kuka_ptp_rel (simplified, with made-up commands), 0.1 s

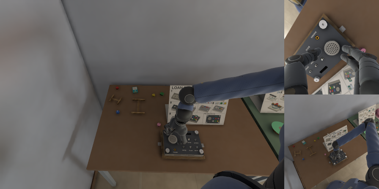R joints 74 59 -110 128 -66 -28 131, 467 -310 97, 1 1 -100, 92 40 2, 61, tips 0 -43 177, 15 41 178, -15 41 178. Torso joints 909. Base. Camera 133 -27 923, 66 -15 -74, -23 -97 0

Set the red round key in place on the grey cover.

PTP_REL {A1 0.43, A2 0.16, A3 -0.26, A4 0.17, A5 0.17, A6 0.21, A7 -0.02}
GRIP(62.3)
